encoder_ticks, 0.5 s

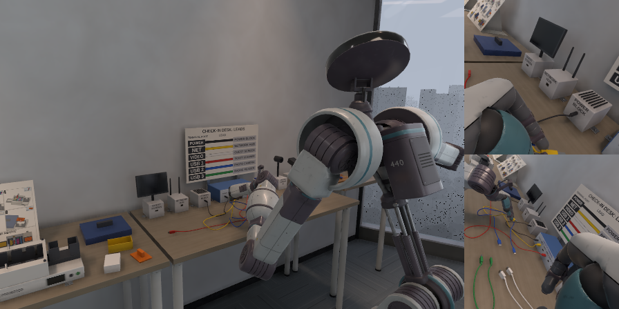R joints 16 75 21 108 107 -68 -42, 588 -494 1091, 15 10 -98, 61 78 17, 9, tips 24 37 133, 26 79 135, 9 54 93. L joints 47 12 -39 108 -25 -90 120, 772 47 904, 69 -28 -66, -35 -93 3, 0, tips 22 -42 154, 24 -69 155, 9 -55 78. Torso joints 480. Base. Camera -472 917 1425, 81 -55 -18, -56 -83 0
2228,2900,2283,3274,3265,1269,1576,9,24,37,133,26,79,135,9,54,93,2578,2190,1605,3281,1760,1021,3416,0,22,-42,154,24,-69,155,9,-55,78,480,0,0,2048

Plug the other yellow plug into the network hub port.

2228,2901,2283,3275,3264,1270,1576,9,24,37,133,27,79,135,9,54,93,2603,2243,1674,3375,1840,962,3341,0,23,-55,150,26,-56,150,9,-55,78,480,0,0,2048
